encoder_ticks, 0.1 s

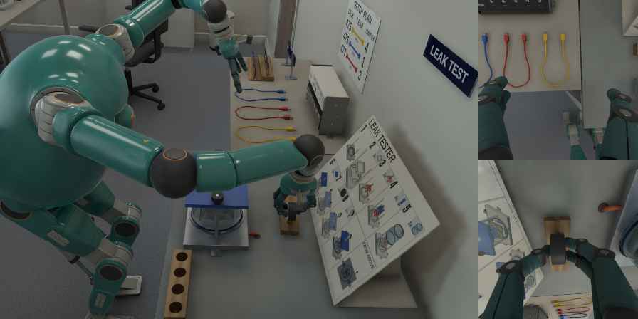R joints 105 65 -73 70 -75 79 31, 634 -250 68, 1 24 -97, -100 7 0, 14, tips 0 -16 145, 12 15 146, -12 16 146. L joints 127 88 -77 125 -88 81 -27, 502 220 220, 39 -4 -92, -8 -100 1, 126, tips 0 84 140, 12 -83 142, -12 -82 141. Torso joints 360. Base. Camera 437 -1021 775, 5 81 -58, 100 -2 6
3241,2785,1218,2840,1193,2951,2404,14,0,-16,145,12,15,146,-12,16,146,3498,3046,1167,3467,1044,2967,1736,126,0,84,140,12,-83,142,-12,-82,141,360,0,0,2048

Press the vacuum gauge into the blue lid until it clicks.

3241,2785,1218,2841,1193,2950,2405,0,0,22,120,12,-15,130,-12,-13,131,3498,3046,1167,3467,1045,2968,1736,126,0,84,140,12,-83,141,-12,-82,141,360,0,0,2048
